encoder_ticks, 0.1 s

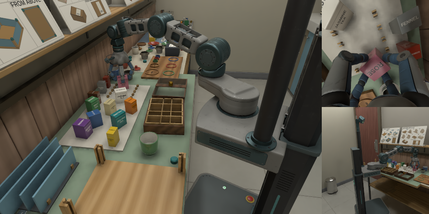R joints 28 -27 63 45 0 72 42, 740 -90 72, 0 0 -100, 72 -69 0, 55, tips 0 -37 158, 38 0 158, 0 37 158, -38 0 158. Torso joints 592. Base. Camera -85 760 600, 47 -70 -54, -84 -54 -2
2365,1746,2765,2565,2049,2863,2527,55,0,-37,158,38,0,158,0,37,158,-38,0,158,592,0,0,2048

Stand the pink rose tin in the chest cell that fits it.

2365,1746,2770,2564,2052,2858,2526,38,0,-36,157,32,0,156,0,33,156,-33,0,156,592,0,0,2048
